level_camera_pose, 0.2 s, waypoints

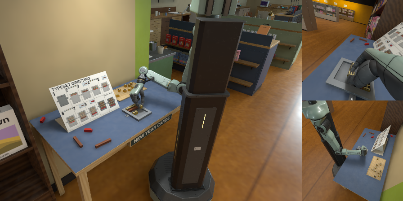R -49 776 1220, 25 92 -31, -70 -4 -71, 5, tips 20 40 148, 21 73 150, 8 54 76, -13 52 67. Base. Camera 835, 2 51 86, 100 -4 0
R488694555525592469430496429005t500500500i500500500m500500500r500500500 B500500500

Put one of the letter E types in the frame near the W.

R488694555526591469430495428000t502512497i502489496
